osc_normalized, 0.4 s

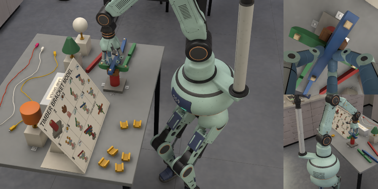R 277 -254 150, -2 5 -100, 67 -74 -5, 11, tips 0 -20 147, 7 8 143, -7 8 143. Base. Camera 955 967 1225, -42 -60 -68, -82 58 -1

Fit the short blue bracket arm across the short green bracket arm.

[0.002, 0.001, 0.005, 0.000, 0.000, 0.000, 1.00, 0.000, 0.000, 0.000, 0.000, 0.000, 0.000, 0.000, 0.000, 0.000, 0.000, 0.000, 0.000]
